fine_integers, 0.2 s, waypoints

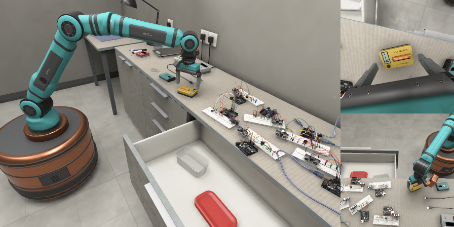R 977 146 274, 0 0 -100, -94 35 0, 110. Camera 1127 -807 756, -21 79 -57, 97 25 0
97682,14575,27370,-17870,25809,29,11000

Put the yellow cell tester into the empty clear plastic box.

97617,14176,26414,-17773,25669,211,11000
